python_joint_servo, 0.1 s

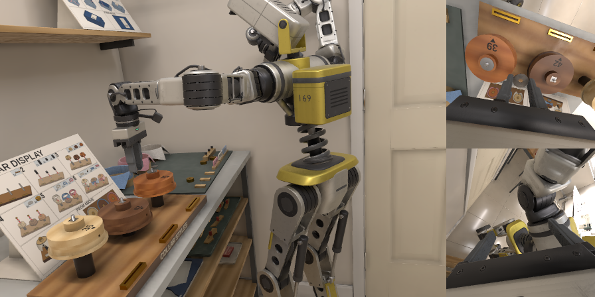R joints 162 20 -139 117 -4 108 144, 176 -161 393, -73 -24 -64, -69 19 70, 110. L joints 80 124 -79 115 96 -89 29, 185 544 188, 0 0 -100, -62 79 0, 31. Torso joints 454. Base. Camera -732 933 467, 76 -59 -26, -63 -77 -11
right.servo_j([2.836, 0.349, -2.432, 2.047, -0.069, 1.888, 2.514])
right.gripper.move(0.110)
left.servo_j([1.391, 2.165, -1.387, 1.999, 1.680, -1.557, 0.508])
left.gripper.move(0.031)
torso.move(0.454)
base.move(0.000, 0.000, 0.000)

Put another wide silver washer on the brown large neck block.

right.servo_j([2.840, 0.350, -2.430, 2.042, -0.065, 1.897, 2.515])
left.servo_j([1.395, 2.219, -1.425, 1.875, 1.672, -1.544, 0.328])
left.gripper.move(0.000)
torso.move(0.451)
